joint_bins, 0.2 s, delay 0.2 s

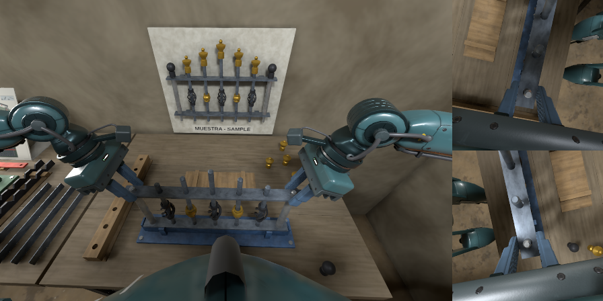R joints 95 63 -95 132 -81 70 -21, 338 -154 216, 1 34 -94, 100 -3 0, 30. L joints 104 73 -105 127 -75 70 -40, 349 216 215, -1 -35 -94, -100 3 0, 30. Torso joints 432. Base. Head 0 43. Camera 112 0 564, 73 0 -69, 0 -100 0

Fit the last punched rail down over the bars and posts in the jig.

126 127 127 127 126 127 128 0 126 128 127 128 126 126 128 3 128 128 128 128 128 128
